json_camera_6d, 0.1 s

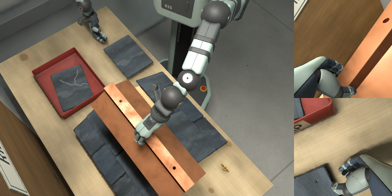R -229 -313 1521, 70 70 16, -36 15 92, 29, tips 13 18 104, 17 60 105, 4 60 105, -11 61 102. L -7 124 998, 1 46 89, 80 -54 27, 34, tips 12 -13 105, 17 -60 106, 3 -60 105, -10 -61 102. Base. Camera 2037, -1 -46 -89
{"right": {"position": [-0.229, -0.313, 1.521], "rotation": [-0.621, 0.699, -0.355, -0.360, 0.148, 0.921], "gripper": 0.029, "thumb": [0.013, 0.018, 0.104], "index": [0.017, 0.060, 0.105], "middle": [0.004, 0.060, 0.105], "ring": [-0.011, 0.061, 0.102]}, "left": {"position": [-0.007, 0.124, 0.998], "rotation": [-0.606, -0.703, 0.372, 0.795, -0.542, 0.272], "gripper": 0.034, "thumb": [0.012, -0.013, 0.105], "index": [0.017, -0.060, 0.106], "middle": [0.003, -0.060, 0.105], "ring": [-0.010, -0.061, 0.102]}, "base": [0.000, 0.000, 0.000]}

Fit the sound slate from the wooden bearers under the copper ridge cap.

{"right": {"position": [-0.215, -0.294, 1.527], "rotation": [-0.621, 0.698, -0.356, -0.360, 0.149, 0.921], "gripper": 0.022, "thumb": [0.014, 0.026, 0.102], "index": [0.017, 0.056, 0.104], "middle": [0.004, 0.058, 0.104], "ring": [-0.011, 0.056, 0.102]}, "left": {"position": [-0.007, 0.121, 0.994], "rotation": [-0.606, -0.702, 0.373, 0.795, -0.542, 0.272], "gripper": 0.020, "thumb": [0.013, -0.043, 0.097], "index": [0.016, -0.043, 0.101], "middle": [0.003, -0.052, 0.102], "ring": [-0.010, -0.056, 0.101]}, "base": [0.000, 0.000, 0.000]}
